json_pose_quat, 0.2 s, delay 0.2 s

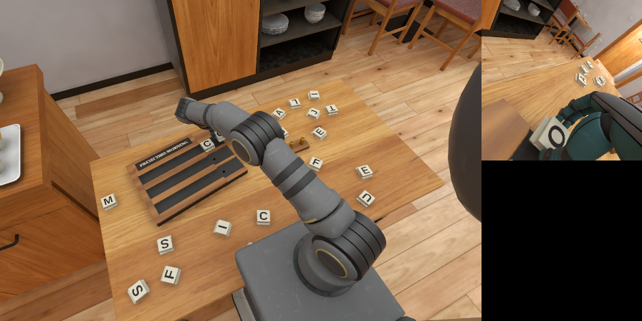R 595 51 52, 0 0 -100, 16 -99 0, 35, tips 13 15 105, 20 63 106, 6 63 105. Base. Camera 20 244 794, 49 -24 -84, -43 -90 0
{"arm": {"position": [0.595, 0.051, 0.052], "rotation": [0.001, -0.997, -0.082, 0.001], "gripper": 0.035, "thumb": [0.013, 0.015, 0.105], "index": [0.020, 0.063, 0.106], "middle": [0.006, 0.063, 0.105]}, "base": [0.000, 0.000, 0.000]}

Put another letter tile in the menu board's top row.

{"arm": {"position": [0.594, 0.052, 0.041], "rotation": [0.001, -0.997, -0.083, -0.005], "gripper": 0.020, "thumb": [0.014, 0.032, 0.101], "index": [0.019, 0.054, 0.104], "middle": [0.005, 0.054, 0.103]}}
